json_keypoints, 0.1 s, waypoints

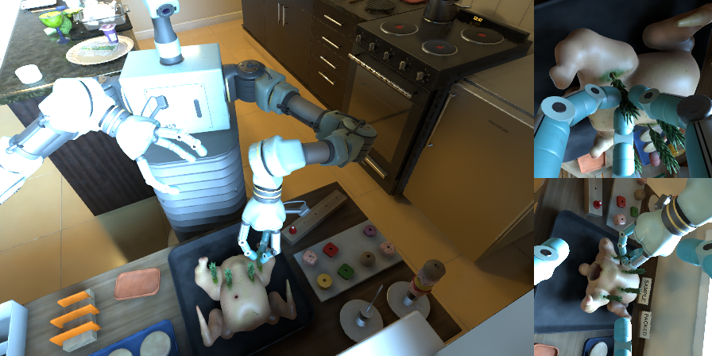R 398 42 281, 28 74 -62, 89 3 45, 100, tips 0 -58 147, 50 29 147, -50 29 147. L 538 172 109, 35 -19 -92, 81 55 19, 9, tips 0 14 147, 10 -5 146, -11 -6 146. Base. Camera 883 160 739, -67 7 -74, 15 99 -4
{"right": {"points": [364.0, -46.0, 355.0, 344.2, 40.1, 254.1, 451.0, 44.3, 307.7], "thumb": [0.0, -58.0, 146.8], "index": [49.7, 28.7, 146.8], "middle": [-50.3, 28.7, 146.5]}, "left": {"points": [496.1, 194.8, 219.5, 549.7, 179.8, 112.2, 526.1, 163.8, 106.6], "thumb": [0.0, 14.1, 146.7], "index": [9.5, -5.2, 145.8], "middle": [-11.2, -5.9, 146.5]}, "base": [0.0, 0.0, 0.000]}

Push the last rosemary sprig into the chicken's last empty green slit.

{"right": {"points": [363.3, -46.6, 355.0, 343.5, 39.9, 254.6, 450.3, 43.9, 308.1], "thumb": [0.0, -58.6, 146.6], "index": [50.0, 28.8, 146.8], "middle": [-50.7, 28.8, 146.5]}, "left": {"points": [498.6, 184.7, 223.4, 546.8, 171.9, 113.8, 530.5, 161.1, 109.7], "thumb": [0.0, 4.7, 142.5], "index": [0.8, 0.4, 140.6], "middle": [-1.3, 1.2, 141.1]}, "base": [0.3, -0.6, 0.000]}
